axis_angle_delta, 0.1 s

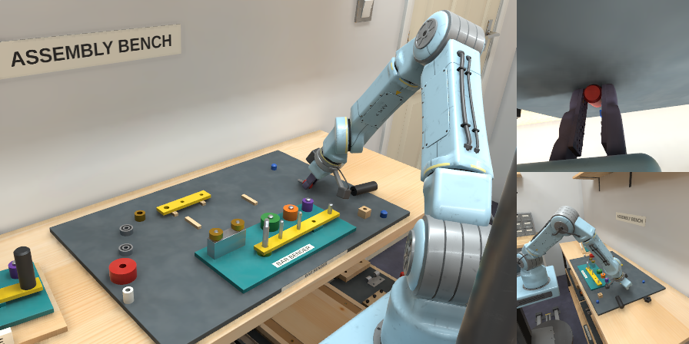R 564 -282 28, 50 5 -86, -8 100 1, 16. Base. Camera -161 614 622, 64 -63 -44, -68 -73 5

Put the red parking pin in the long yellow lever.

position: -0.9 0.9 1.8; rotation: -0.24 0.78 -0.58 0.9; gripper: 0.8
base: 0.0 0.0 0.0
